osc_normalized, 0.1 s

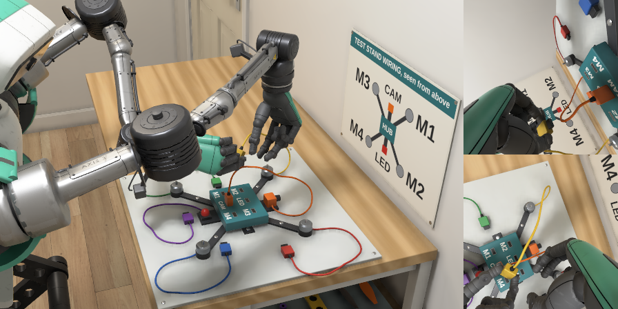R 580 -11 160, -51 -33 -79, 69 39 -61, 29, tips 15 25 124, 24 68 126, 6 69 125, -10 41 66, -21 39 59. L 535 15 140, 83 47 -29, -49 87 1, 7, tips 15 -32 124, 15 -63 126, 6 -45 63, -10 -43 56, -22 -42 51. Base. Camera 211 -981 779, 26 82 -52, 95 -31 0

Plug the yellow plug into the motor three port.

[-0.031, 0.048, -0.012, 0.000, 0.000, 0.000, 0.54, -0.006, -0.027, 0.006, 0.006, 0.006, 0.006, 0.000, 0.003, 0.006, -0.006, -0.001, 0.002, 0.000, 0.000, 0.013, 0.000, 0.000, 0.000, 0.000, 0.000, 0.000, 1.00, 0.000, 0.000, 0.000, 0.000, 0.000, 0.000, 0.000, 0.000, 0.000, 0.000, 0.000, 0.000, 0.000, 0.000, 0.000, 0.000, 0.000, 0.000]
